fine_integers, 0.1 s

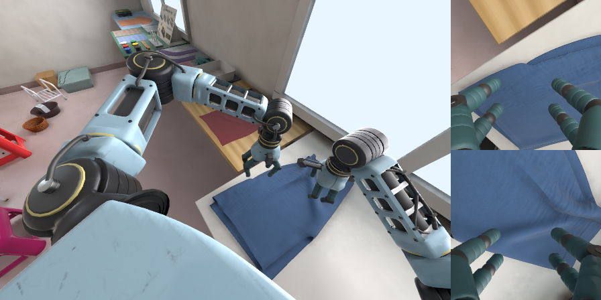R 458 -85 101, 13 -7 -99, 97 22 11, 60, tips 18 -38 131, 19 38 131, -19 38 131, -19 -38 131. L 402 103 103, -9 0 -100, 59 -80 -5, 60, tips 18 38 131, 19 -38 131, -19 -37 131, -19 38 131. Base. Head 35 52. Camera 116 43 559, 50 35 -79, 57 -82 0
45755,-8517,10110,18790,23289,414,5979,1823,-3814,13081,1857,3785,13091,-1857,3774,13122,-1857,-3776,13111,40221,10326,10316,-29586,-9768,1304,5997,1828,3825,13077,1857,-3792,13122,-1857,-3720,13141,-1857,3786,13138,0,0,0,6085,9058

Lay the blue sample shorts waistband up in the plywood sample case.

43229,-10030,10051,21304,21740,283,5997,1824,-3833,13082,1857,3820,13092,-1857,3807,13124,-1857,-3773,13108,41990,8678,10061,-28657,-12476,921,6070,1829,3847,13078,1857,-3850,13096,-1857,-3736,13135,-1857,3743,13126,3,1,-1,6082,9057
